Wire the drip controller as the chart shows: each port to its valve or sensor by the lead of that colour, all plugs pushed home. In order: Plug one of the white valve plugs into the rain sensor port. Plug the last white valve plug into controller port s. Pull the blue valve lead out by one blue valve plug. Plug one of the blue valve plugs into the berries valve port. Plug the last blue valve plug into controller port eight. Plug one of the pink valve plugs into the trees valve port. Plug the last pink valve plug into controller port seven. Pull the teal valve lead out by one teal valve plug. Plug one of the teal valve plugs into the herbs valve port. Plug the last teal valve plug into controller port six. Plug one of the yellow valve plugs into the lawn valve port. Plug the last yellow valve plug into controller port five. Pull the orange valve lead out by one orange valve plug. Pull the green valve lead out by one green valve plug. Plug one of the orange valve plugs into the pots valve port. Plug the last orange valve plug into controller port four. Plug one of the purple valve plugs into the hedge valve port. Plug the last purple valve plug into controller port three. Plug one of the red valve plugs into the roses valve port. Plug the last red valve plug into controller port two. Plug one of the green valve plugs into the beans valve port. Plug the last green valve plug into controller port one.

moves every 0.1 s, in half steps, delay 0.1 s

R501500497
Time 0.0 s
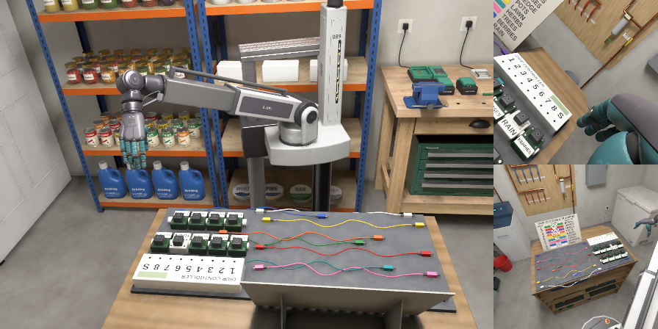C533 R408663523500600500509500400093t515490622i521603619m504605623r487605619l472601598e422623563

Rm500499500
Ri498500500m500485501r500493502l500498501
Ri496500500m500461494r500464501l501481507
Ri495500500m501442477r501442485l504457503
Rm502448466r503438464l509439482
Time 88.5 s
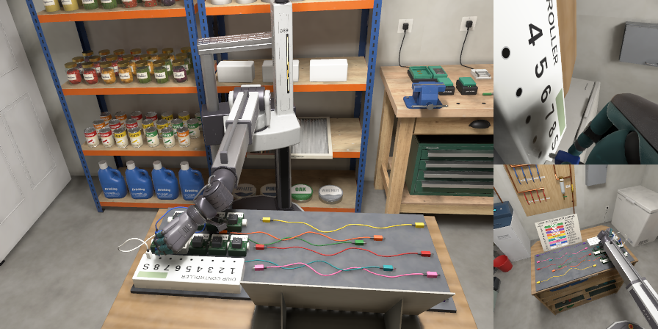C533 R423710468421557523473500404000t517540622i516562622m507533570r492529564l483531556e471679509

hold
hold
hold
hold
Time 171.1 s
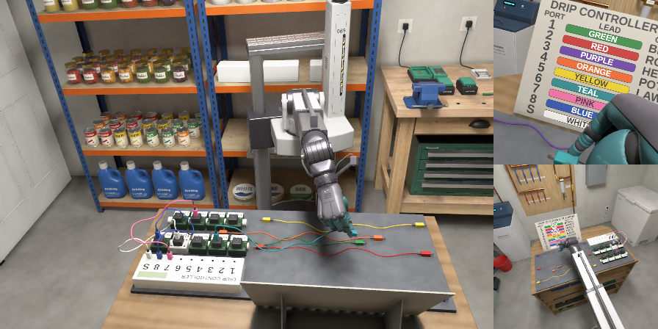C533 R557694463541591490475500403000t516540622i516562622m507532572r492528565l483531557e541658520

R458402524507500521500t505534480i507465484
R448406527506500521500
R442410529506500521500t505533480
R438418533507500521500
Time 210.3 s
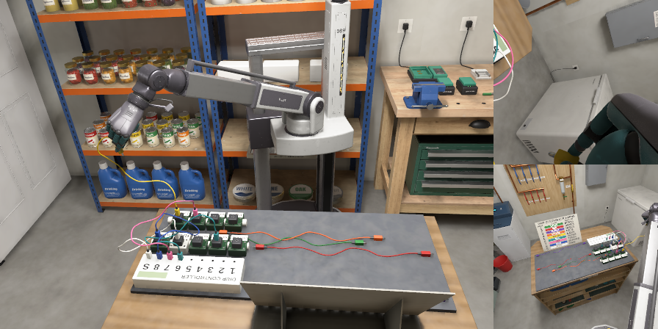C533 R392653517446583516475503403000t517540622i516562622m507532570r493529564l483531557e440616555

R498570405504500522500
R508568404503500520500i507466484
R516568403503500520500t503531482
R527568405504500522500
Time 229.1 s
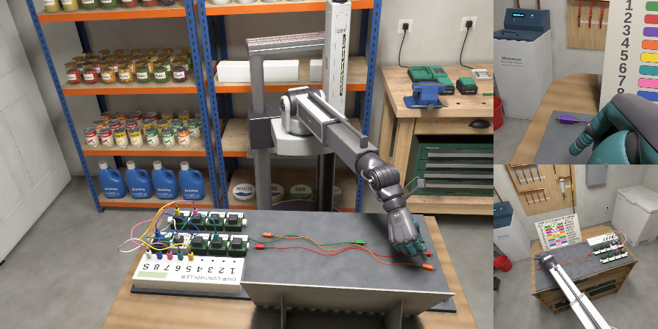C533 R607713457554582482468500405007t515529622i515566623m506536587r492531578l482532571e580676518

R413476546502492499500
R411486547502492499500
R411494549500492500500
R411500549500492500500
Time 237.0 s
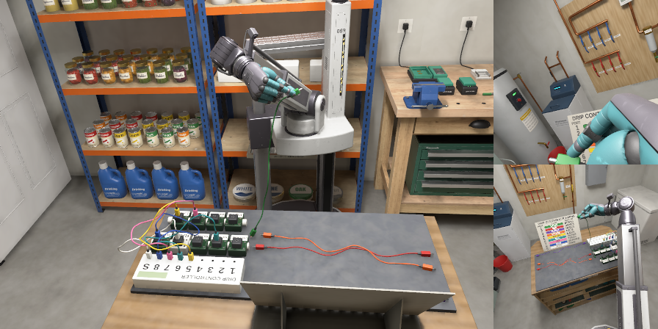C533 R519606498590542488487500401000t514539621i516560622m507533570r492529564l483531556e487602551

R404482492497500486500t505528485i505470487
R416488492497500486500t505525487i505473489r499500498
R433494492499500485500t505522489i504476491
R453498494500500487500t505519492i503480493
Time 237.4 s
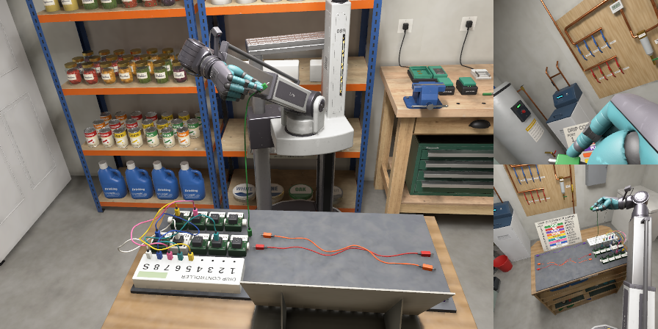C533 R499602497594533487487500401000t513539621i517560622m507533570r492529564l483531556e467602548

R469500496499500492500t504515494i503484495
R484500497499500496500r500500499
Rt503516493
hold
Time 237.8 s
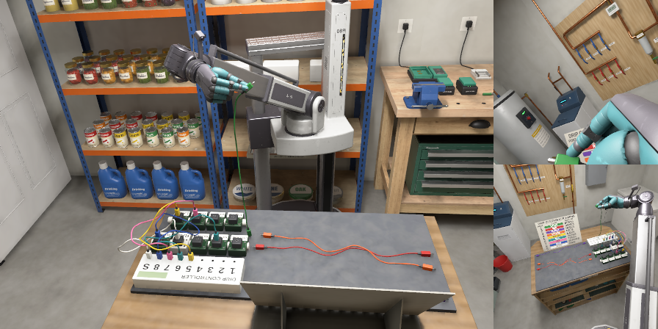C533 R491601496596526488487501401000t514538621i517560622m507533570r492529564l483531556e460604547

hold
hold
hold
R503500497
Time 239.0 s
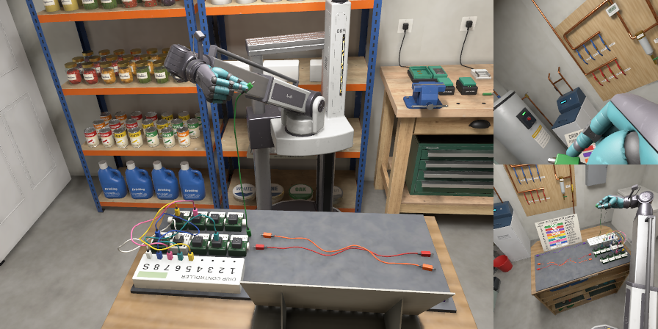C533 R492601496596526487487500401000t514538621i517560622m507533570r492529564l483531556e460604547

hold
R506490506
R514476514
R518466519
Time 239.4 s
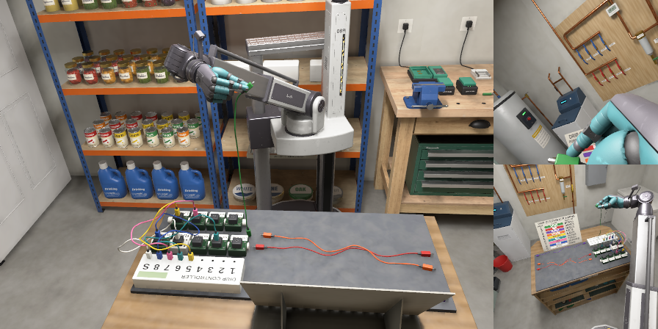C533 R492600497596526487487500401000t514538621i517560622m507533570r492529564l483531556e460603548

R515462518
R515470518
R515480518
R515490518
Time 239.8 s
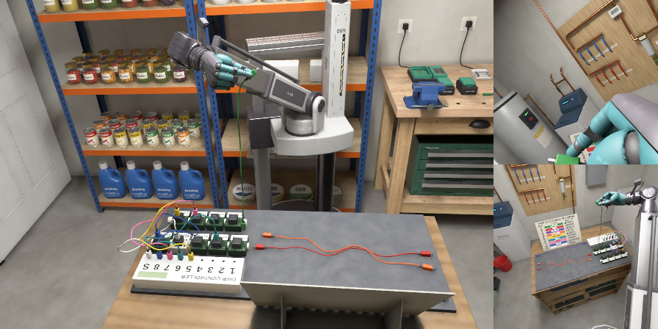C533 R495593501596526487487500401000t514538621i517560622m507533570r492529564l483531556e463597552

R514498516499500498500
R514506516
R515512518
R515508518
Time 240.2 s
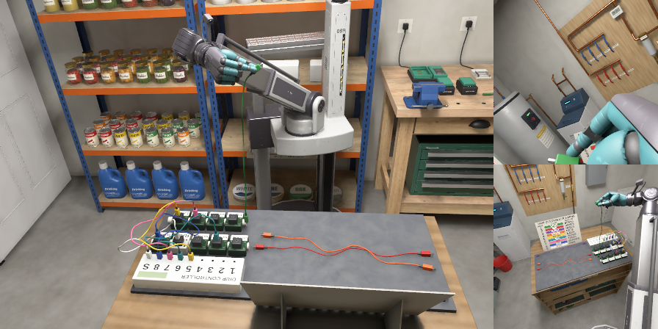C533 R498592505596525487486500401000t514538621i517560622m507533570r492529564l483531556e466597556

R515504518
R514510516
R516518515t504517493
R526520508501500504500
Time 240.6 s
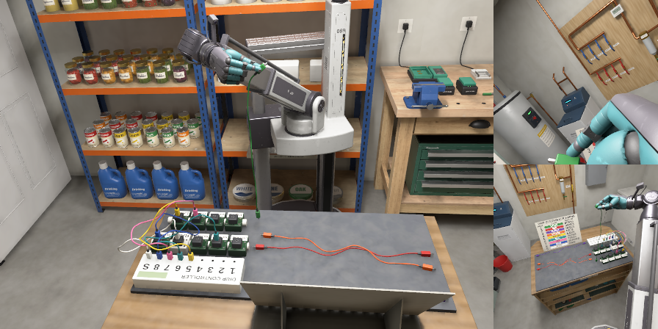C533 R501594509596525487486500401000t514538621i517560622m507533570r492529564l483531556e469599560

R539520497503500508500
R562528488502500510500
R584540485502500512500
R595546485502500512500
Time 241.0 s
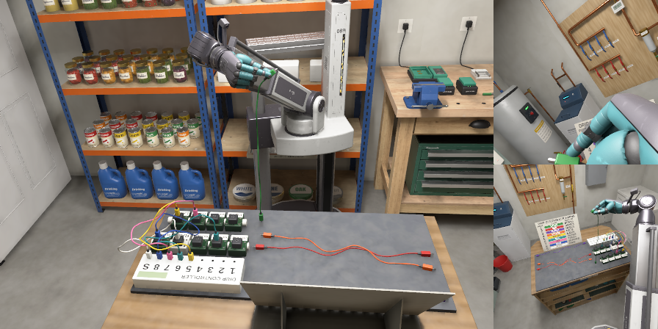C533 R507598510595529487486501401000t514538621i517560622m507533570r492529564l483531556e477602561

R595548485502500512500t504520491i502480493
R595550485503500514500t505524489i503477492
R592552484503500514500t506527486i505473489
R590554485501500515500t506530484i506470487
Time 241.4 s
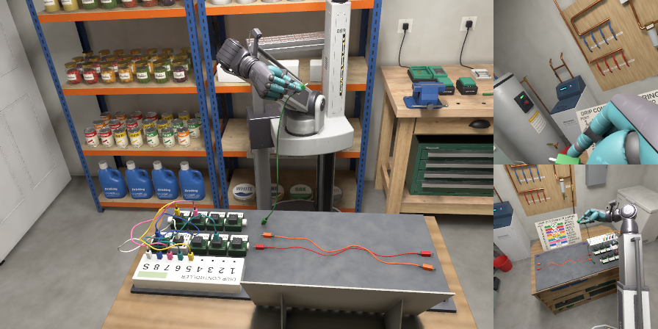C533 R529610507592538488486501401000t514538621i516560622m507533570r492529564l483531556e495608559

R590556485500500513500t506533481i506467485
R588558485502500512500t507534480i507466484
R586560486502500512500
R584560487503500514500t507534480
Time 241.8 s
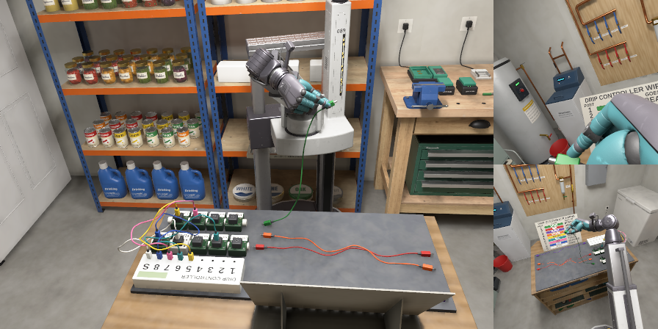C533 R548622505588546488487500401000t514538621i516560622m507533570r492529564l483531556e513615558

R584562487503500514500
R584564485502500512500
R582566485502502512500
R580566486502502512500
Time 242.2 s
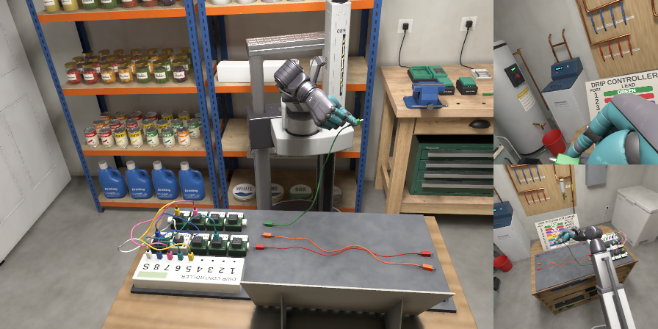C533 R566635502583554490487501401000t514539621i516560622m507533570r492529564l483531556e530624556

R578568487501500515500
R578568487501500515500
R578570487502500512500
R576572487502500512500
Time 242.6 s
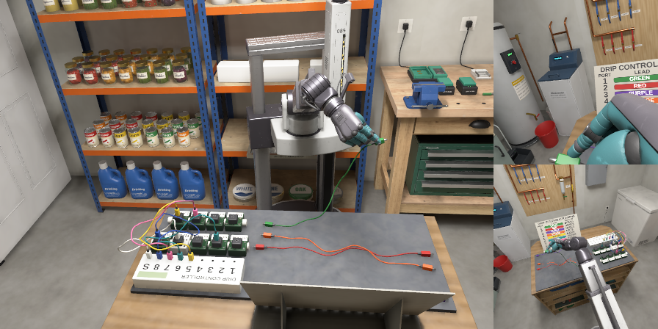C533 R581648500578562490487500401000t514539621i516560622m507533570r492529564l483531556e546633555

R572576489502500512500
R571576489502502512500
R570578488502502512500
R566580489501500515500
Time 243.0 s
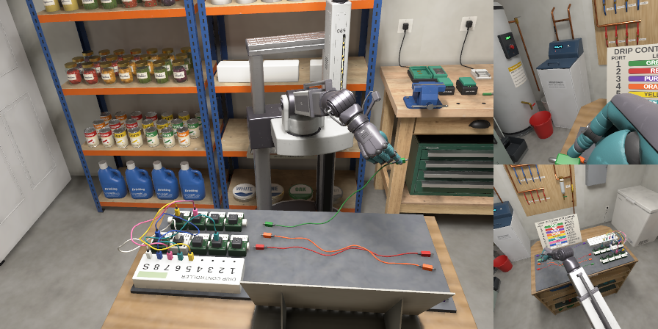C533 R599666498572569491487501401000t514539621i516560622m507533570r492529564l483531556e561643553

R562584490501500515500
R558586490502500512500
R552590490502500512500
R540594492502500512500
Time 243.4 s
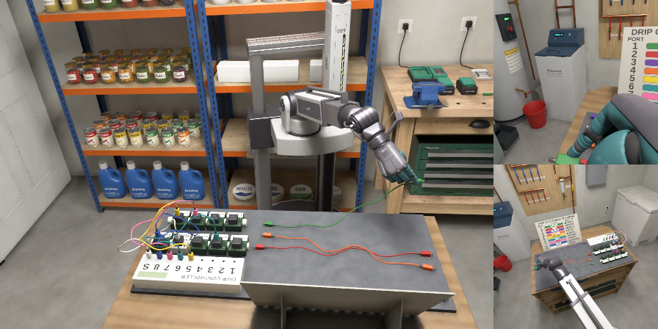C533 R613684496565576492487500401000t514539621i516560622m507533570r492529564l483531556e575655552

R528598496502500512500
R514602497502500510500
R501602497501502508500
R496598499
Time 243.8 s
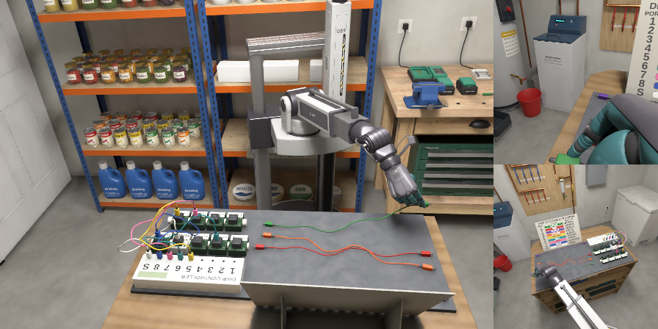C533 R619705495558581493487501401000t514539621i516560622m507533570r492529564l483531556e583670550

R496588499
R496566499
R497542499
R497520499
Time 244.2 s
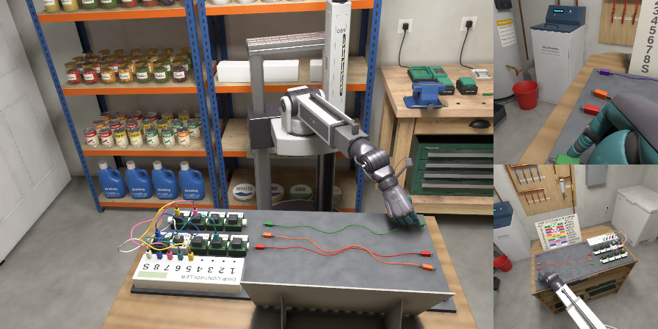C533 R619724495557582493486500401000t514539621i516560622m507533570r492529564l483531556e583685551

R497506499t504527486i505472489
Rt503519491i503481494m500499499r500500498l500500499
Rt502516493i502485495m500500499l501500500
Rt502513495i502488497r500500499l500500501
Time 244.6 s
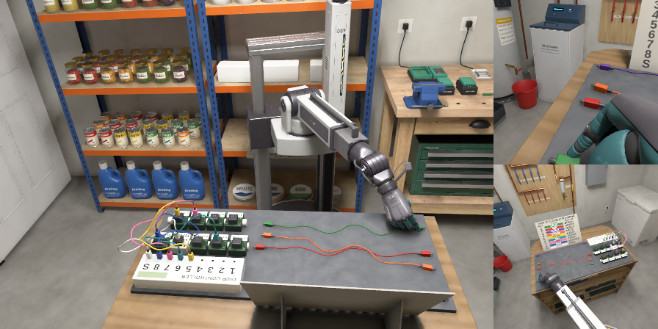C533 R619726495557582492486500401000t514538621i516560622m507532570r492529564l483531556e583687551

Rt501505498i501496499m500500501l500500501
Rt500501500i501500500r500500501
Rt500500499i500501500
Rt500499500
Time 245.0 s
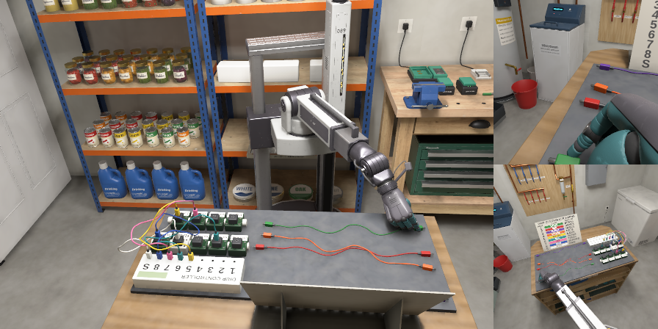C533 R619726495557582492486500401000t514537622i516560622m507532570r492528563l483531556e583687551

Ri499500500
Rt500497500i499502500
Rt500492500i499506501m500500503r500500503l500500502
Rt501491500i499507501m500501507r499501506l500500508
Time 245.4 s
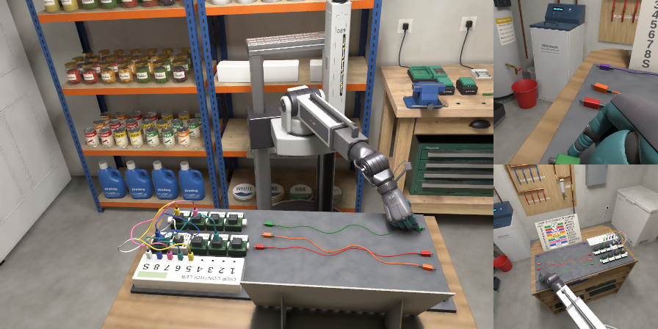C533 R619726495557582492486500401000t514536621i516562622m507532570r493528564l483531556e583687551

Rt501494500i500504500m500500509l500501510
Ri500499500m499503510r499502509l500500506
Rt500501501i500498500l500500505
Rm500501505r500502506l500500505
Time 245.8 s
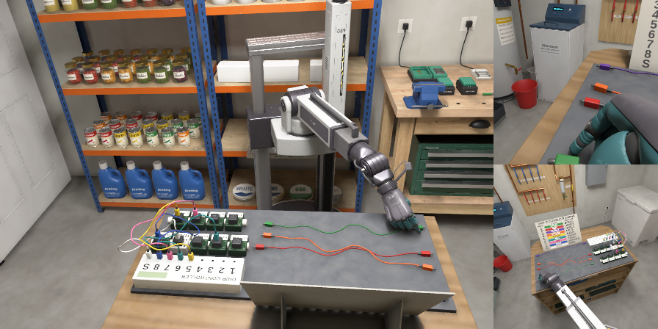C533 R619726495557582493486500401007t515528621i515567623m507533579r492530572l482531564e583687551

Rm500501503l500502505
Rm500501503r500501502
Rm500502503l500501502
Rt500501499
Rl500500501
R497502499
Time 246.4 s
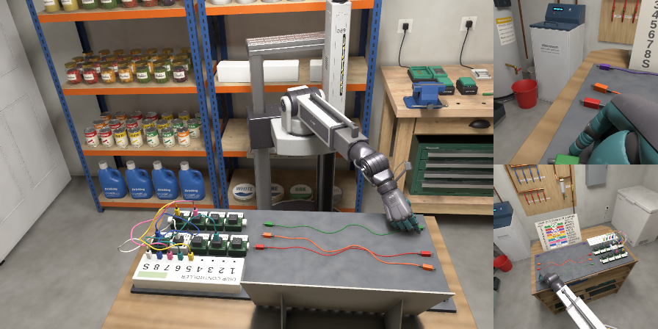C533 R619726495557582493486500401007t515529622i515566623m506536586r492532578l482532570e583687551

hold
Rt500499500
R497500499
Rt499499501
R499490498499500504500
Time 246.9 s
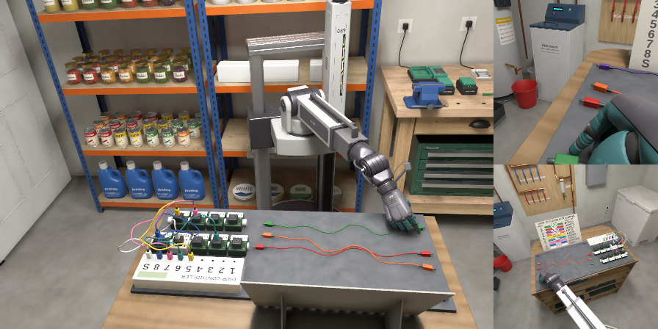C533 R619726495557582492486500401007t516529621i515566623m507536587r492532578l482532570e583687551

R500472500502500512500
R491446499504500522500
R471424498506500530500
R448424497508502533500
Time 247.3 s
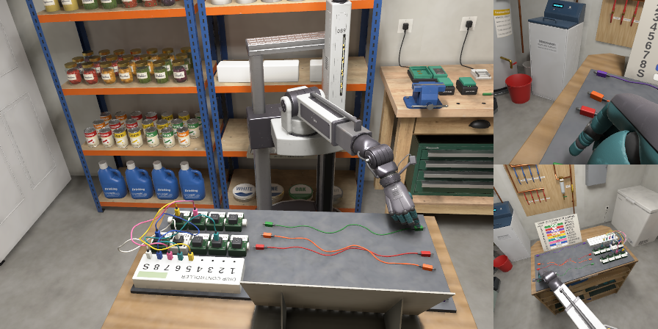C533 R617719495547588494486500401008t515529622i515566623m507536587r492532578l482532570e586680550

R423442498507502536500
R403462497507502536500
R395476497507500536500
R395484497507500536500
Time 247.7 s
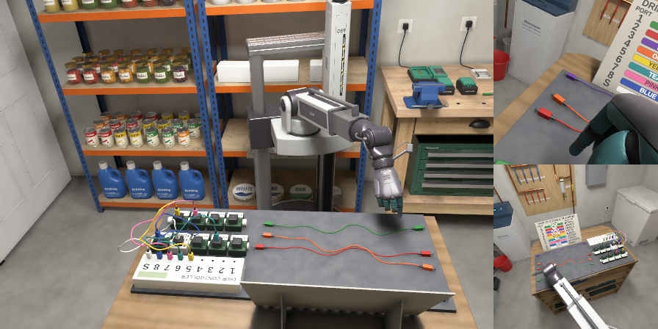C533 R600708495524597497485501401008t515529622i515566623m507536587r492532578l482532570e583665548

R395490497507502536500
R395496497508502535500
R395500497508502535500
R392502496507502536500
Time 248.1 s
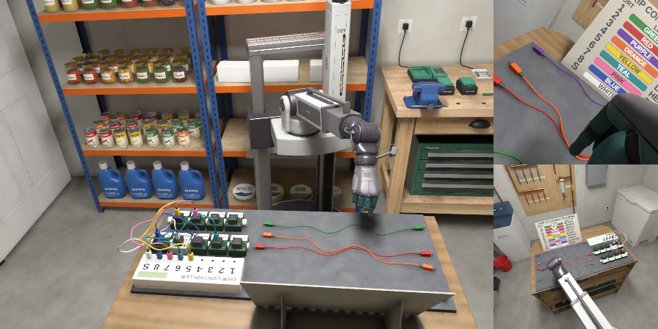C533 R577706495499600502484502401008t515529622i515566623m507536587r492532578l482532570e574661546

R393502498507500536500
R393502498507500538500
R393504498507502538500
R395506497507502536500
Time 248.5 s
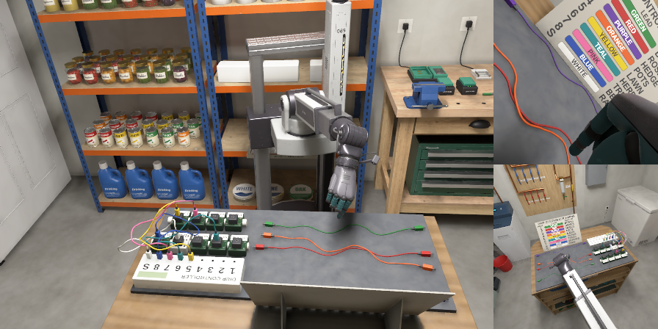C533 R554706495474596506483502402008t515529622i515566623m507536587r492532578l482532570e566661544

R393508498507502536500
R393512498507502536500
R393514498507500538500
R396522499507500538500
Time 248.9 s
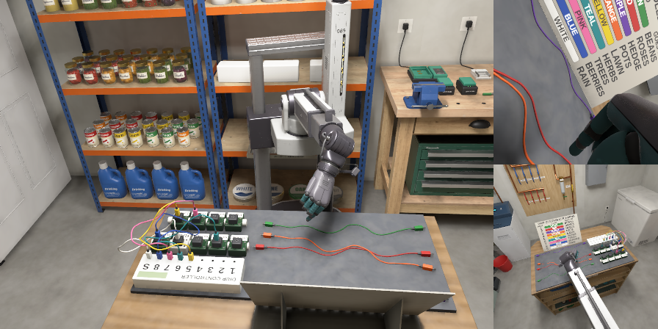C533 R532707494451587511481501402008t515529622i515566623m507536587r492532578l482532570e558665542

R396530501507502536500
R407542502507502536500
R425556504507500536500
R446560504506500534500
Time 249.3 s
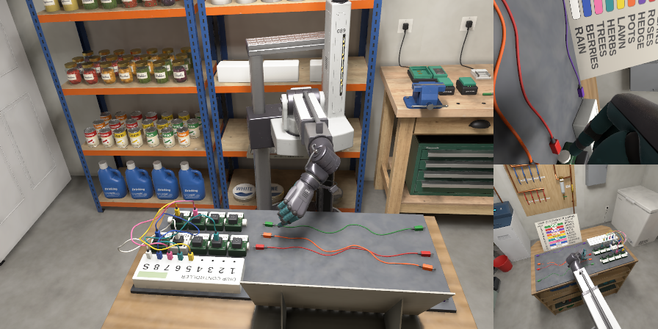C533 R513712495433573515480501402008t515529622i515566623m507536587r492532578l482532570e549675540

R467550503504500528500
R485534501502500518500
R496516499
R497504499501500504500
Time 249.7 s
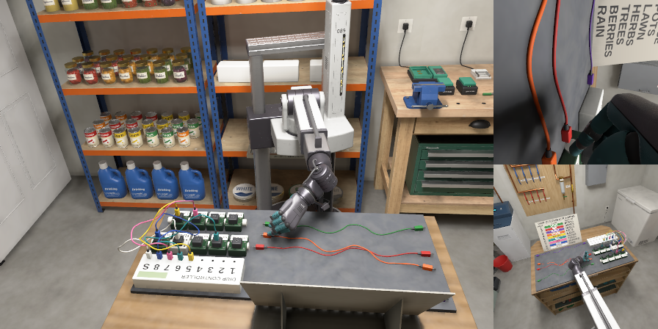C533 R505721495420558517479500402008t515529622i515566623m507536587r492532578l482532570e548688540

hold
R500502500
hold
hold
R496506499
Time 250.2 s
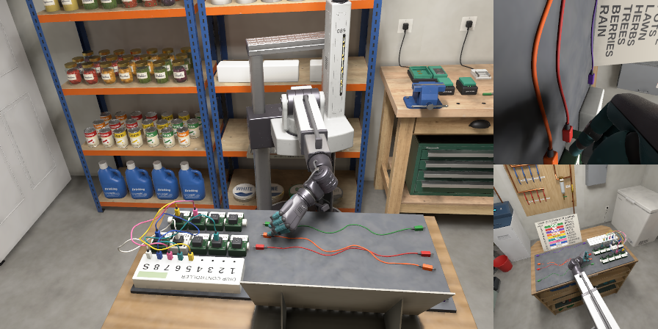C533 R505721496419557517479500402008t515529622i515566623m507536587r492532578l482532570e549689540

R493512498
R491518499501502497500
R494522500
R496518499499502498500
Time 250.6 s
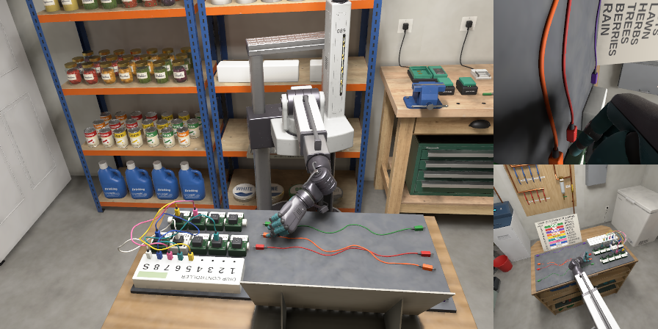C533 R504724496420557518479500402008t515529622i515566623m507536587r492532578l482532570e548691540

R497512499
R500506500
R500504500
hold
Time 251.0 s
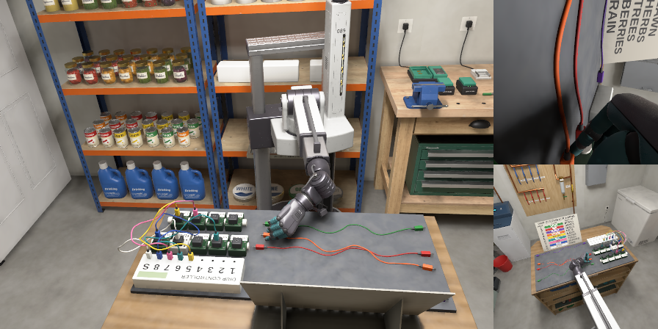C533 R503726496420558518478500402008t515529622i515566623m507536587r492532578l482532570e547693539

R499500498
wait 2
Rt500505500i500496500
Rt501506499i501495499
Rt501506499i501495499
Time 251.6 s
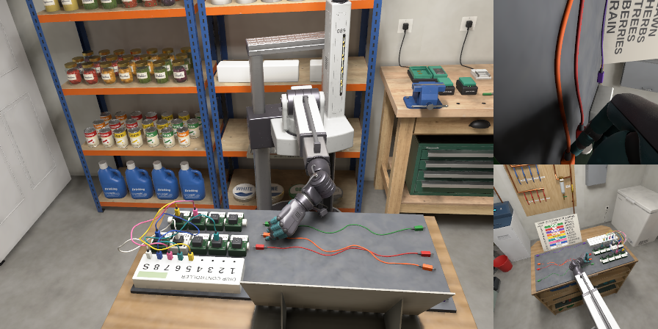C533 R503726496420558518478500402007t515529622i515565623m507536587r492532578l482532570e547693539

Rt500505500i500497500
Ri500502500
Rt500498500i499505501
Rt501511495i501493498m500499498r500499498l501500499
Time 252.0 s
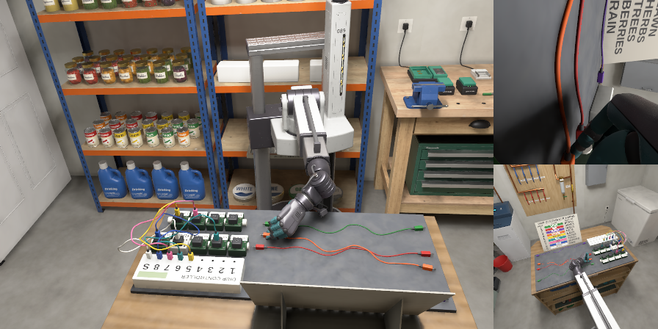C533 R503726496420558518478500402000t515535622i516562622m507536587r492532578l482532570e547693539

Rt503528487i504474491m500498496r500499496l501499496
Rt505536480i507464484m500498496l502499496
Rt505533482m500498496r500499496l502499496
Ri503464483m500498496r500499496l502500496
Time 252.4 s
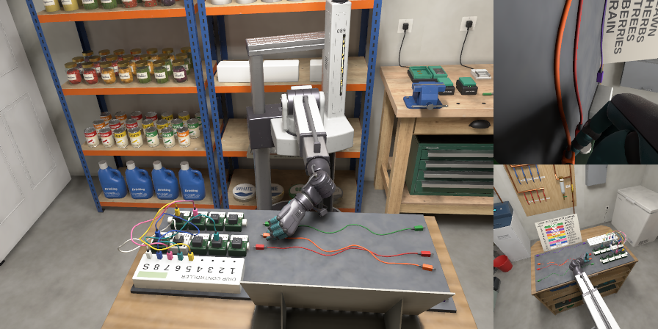C533 R503726496420558518478500402000t514541620i520562622m506535584r492531575l483531567e547693539

Rt508531482i505465484m500498496r500499496l501499496
Rt509532481i506466484m500498496r500499496l501499496
Rt509533480m500498496r500499496l500499496
hold
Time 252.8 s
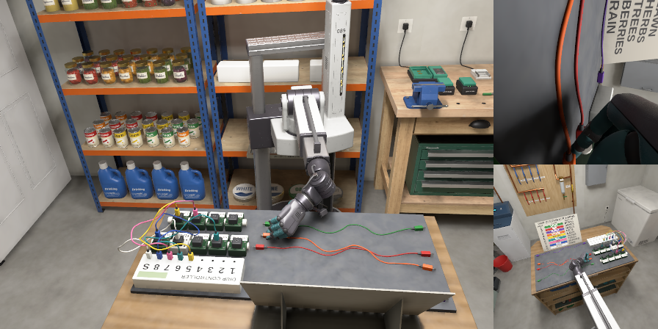C533 R503726496420558518478500402000t513539621i517560622m506535582r492530572l484530562e547693539

R499496498m501499496r500499496l500500498
R499486498i506467485m501499496r500499496l500501498
R500470500501500496500
R498454501498500488500m500499496r500500496l500501499
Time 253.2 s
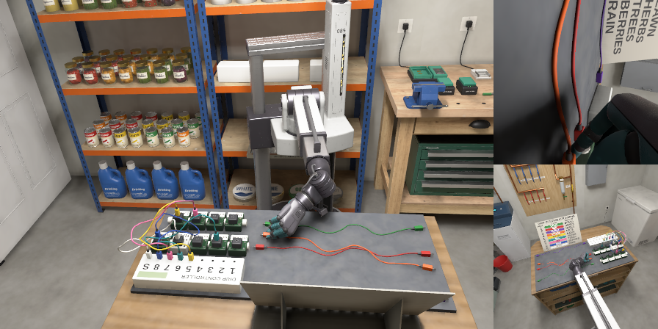C533 R503725496420558518478500402000t514539621i516561622m507534579r492529568l483530558e547692539

R496442499494502477500
R494438500491502469500t509533481m500499496
R492438501490502465500m500499496r500501497
R490438502491500463500
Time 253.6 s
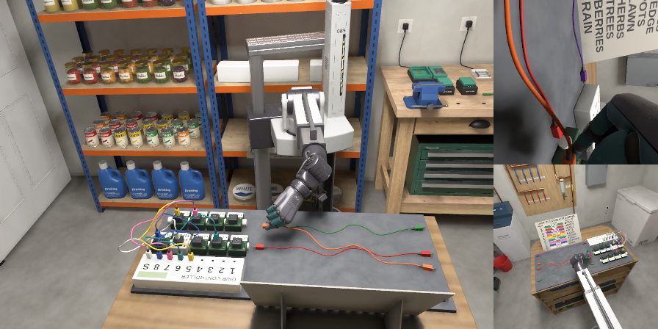C533 R503715496430570516477500403000t514540621i516561622m507533576r492528565l483531557e543679540

R484438504491500463500t509533480m500499496
R481440507491502463500
R476444509488502462500
R468448512488502462500
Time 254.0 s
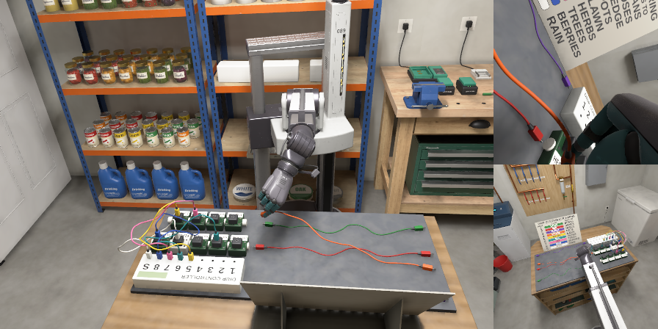C533 R501702497452587512477500403000t517539621i516561622m507532571r492529564l483531557e532662543

R461454516491502463500
R454462519491500463500t504533480
R448474521491500463500
R443486525491502463500
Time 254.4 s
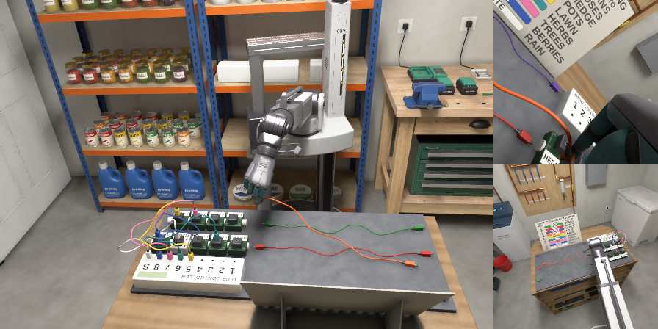C533 R494693500477597505476499403000t519540621i516561622m507532571r492529564l483531557e516651548

R441496525491502463500t502533481
R441502525489502464500
R441510525489502464500
R445520524491500463500
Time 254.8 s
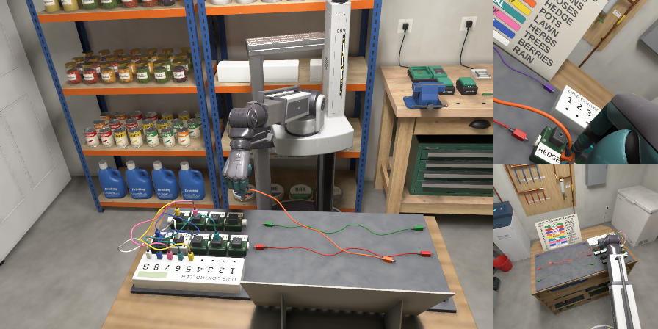C533 R483691505504600498474499403000t518540621i516561622m507532571r492529564l483531557e495649555

R450532520491500463500
R460542514491502463500
R472550510491502463500
R485552505491502463500
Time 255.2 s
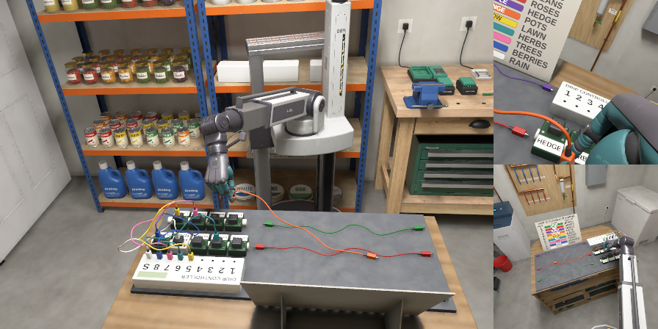C533 R475696509528596492474500403000t518540621i516561622m507532571r492529564l483531557e477657561

R492546501490502465500
R496534499492500471500t502532481i507466484
R497518499496500482500
R500508500499500492500
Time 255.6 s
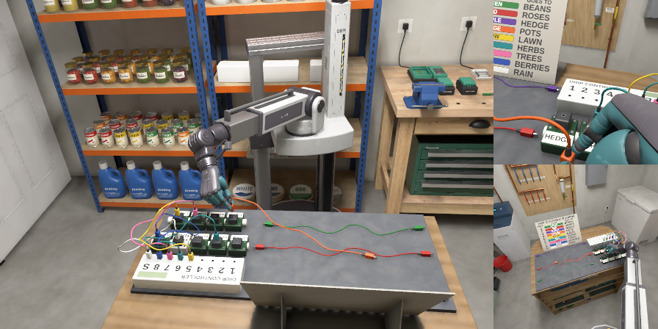C533 R472706510551585486473500404000t518540621i516561622m507532571r492529564l483531557e466670564

hold
hold
hold
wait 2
R501500497t501532481
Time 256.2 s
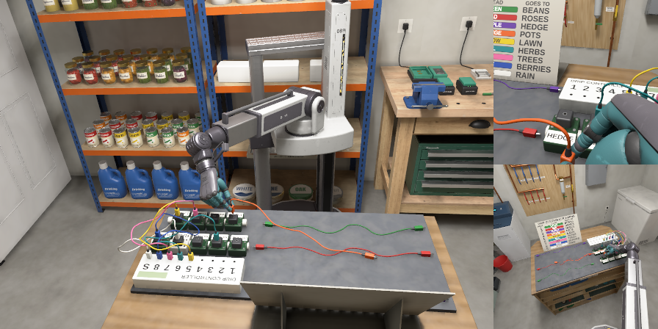C533 R472707510556581485473501404000t518540621i516561622m507532571r492529564l483531557e465671564

hold
hold
hold
R502500499
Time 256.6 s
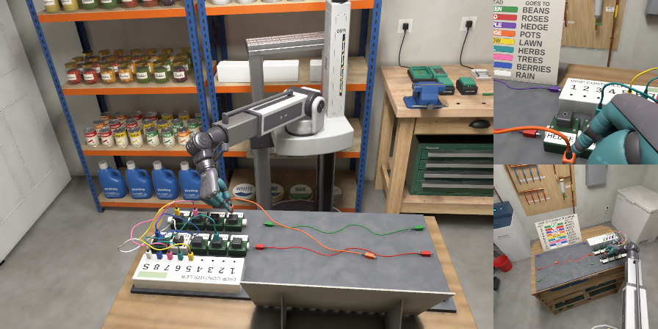C533 R472707510556581485473501404000t513540621i516561622m507532571r492529564l483531557e465671564

hold
hold
Rt509531482i507465484m500500499
hold
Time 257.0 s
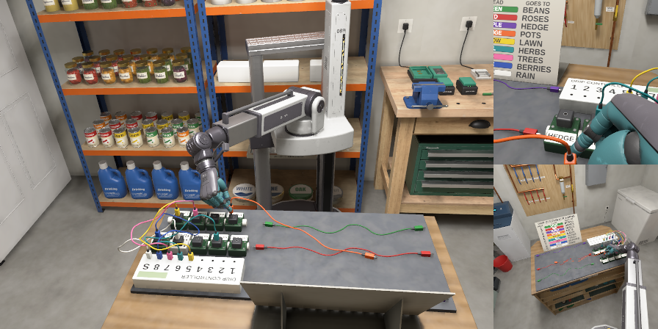C533 R473707510556581485473501404000t510541620i516561622m507532570r492529564l483531557e465671564

hold
hold
Rt511531482
hold
